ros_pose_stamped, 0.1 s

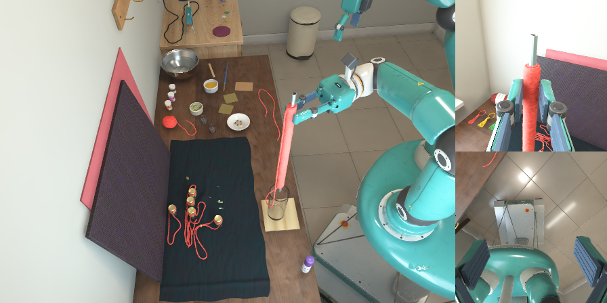R 504 -131 441, 0 0 -100, 0 -100 0, 96. L 384 346 531, 34 94 -4, 94 -34 2, 18. Camera 156 790 1038, 43 -42 -80, -74 -67 -4
right_pose: {position: {x: 0.5044, y: -0.1310, z: 0.4409}, orientation: {x: -1.000, y: -0.001, z: 0.000, w: 0.000}}
right_gripper: {position: 0.0960}
left_pose: {position: {x: 0.3836, y: 0.3460, z: 0.5314}, orientation: {x: -0.586, y: -0.420, z: -0.573, w: 0.390}}
left_gripper: {position: 0.0185}

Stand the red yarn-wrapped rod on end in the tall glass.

right_pose: {position: {x: 0.5049, y: -0.1310, z: 0.4407}, orientation: {x: -1.000, y: -0.001, z: 0.000, w: 0.000}}
left_pose: {position: {x: 0.3842, y: 0.3479, z: 0.4995}, orientation: {x: -0.586, y: -0.420, z: -0.572, w: 0.390}}
left_gripper: {position: 0.0100}
